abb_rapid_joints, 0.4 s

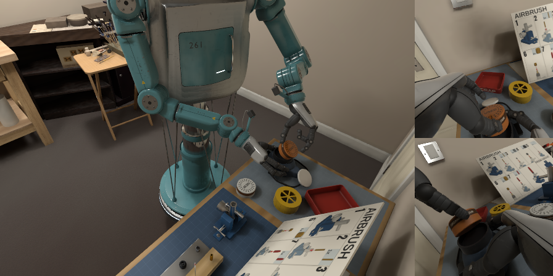R joints 19 -2 -59 71 -56 -28 150, 451 147 33, 33 85 -41, 93 -36 0, 84, tips 16 -2 125, 22 95 126, 5 100 125. L joints 21 36 -40 120 7 -76 90, 471 167 115, 23 -40 -89, -86 -51 1, 36, tips 18 -9 125, 15 -77 125, 6 -43 74. Torso joints 384. Base. Camera 900 -332 656, -69 30 -66, 38 92 2
T_ROB_R: MoveAbsJ [18.5,-1.7,-59.3,70.7,-56.5,-28.0,149.9], vmax, fine, tool0;
T_ROB_R: g_MoveTo 84.1;
T_ROB_R: Set_thumb [15.6,-1.9,124.5];
T_ROB_R: Set_index [21.6,94.9,126.0];
T_ROB_R: Set_middle [5.1,99.6,125.5];
T_ROB_L: MoveAbsJ [21.1,35.9,-39.5,120.2,6.8,-75.9,89.9], vmax, fine, tool0;
T_ROB_L: g_MoveTo 35.9;
T_ROB_L: Set_thumb [18.1,-9.0,124.7];
T_ROB_L: Set_index [15.1,-76.9,125.0];
T_ROB_L: Set_middle [6.3,-43.0,73.7];
Set_torso [384.5];
Set_base [0.0,0.0,0.0];

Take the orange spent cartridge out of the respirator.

T_ROB_R: MoveAbsJ [18.6,-1.9,-59.3,70.1,-56.9,-27.8,150.2], vmax, fine, tool0;
T_ROB_R: g_MoveTo 69.2;
T_ROB_R: Set_thumb [14.1,29.0,123.7];
T_ROB_R: Set_index [20.2,75.2,127.1];
T_ROB_R: Set_middle [5.8,85.4,125.6];
T_ROB_L: MoveAbsJ [19.8,34.8,-42.6,120.1,1.7,-77.0,92.1], vmax, fine, tool0;
T_ROB_L: g_MoveTo 15.6;
T_ROB_L: Set_thumb [8.1,-24.5,122.6];
T_ROB_L: Set_index [15.0,-77.2,125.0];
T_ROB_L: Set_middle [6.3,-43.3,74.3];
